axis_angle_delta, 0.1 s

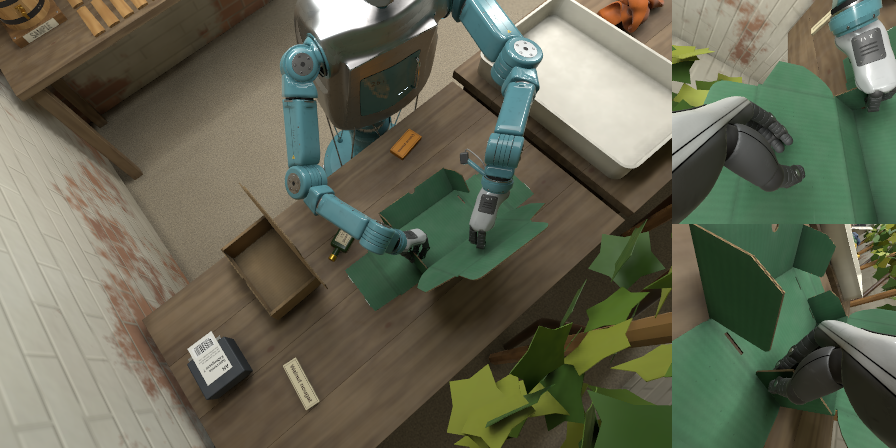R 620 -201 814, 36 -5 -93, -11 99 -9, 0, tips 14 38 124, 21 49 125, 4 49 123. L 681 -63 968, 19 9 -98, -62 78 -5, 30, tips 15 -24 124, 21 -69 125, 4 -70 126. Base. Camera 855 -440 1927, -36 8 -93, 48 87 -11

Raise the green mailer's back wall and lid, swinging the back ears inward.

right position: 0.0 -0.1 -0.9; rotation: -0.25 0.97 -0.08 0.9; thumb: 0.7 3.7 -2.0; index: -0.3 -2.3 -1.3; middle: 0.1 -1.1 -0.5
left position: 0.2 0.0 -0.2; rotation: 0.27 0.93 0.26 0.2; gripper: 3.1; thumb: 0.0 0.0 0.0; index: 0.0 0.0 0.0; middle: 0.0 0.0 0.0
base: 0.0 0.0 0.0
